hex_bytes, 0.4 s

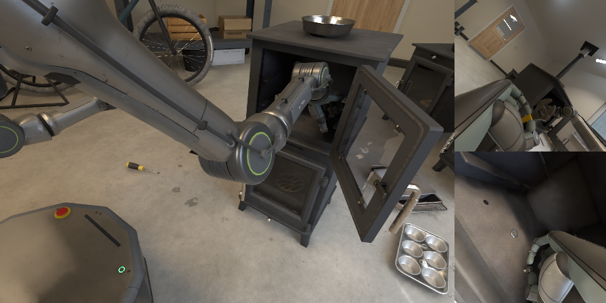R 332 408 695, 40 91 -11, 40 -7 92, 5, tips 14 39 128, 29 70 130, 8 54 83, -12 50 74, -26 48 67. L -149 323 759, 81 0 -59, -58 18 -80, 4, tips 20 -38 129, 22 -67 131, 8 -53 74, -12 -52 66, -26 -50 60. Camera 921, 2 59 81, 100 -3 0

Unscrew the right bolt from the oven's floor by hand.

8028007FF800800800FFF8348757D97E67847DC8008008008008008008008008008008017FE800800800FFF800800800800800800800800800800800800800800800
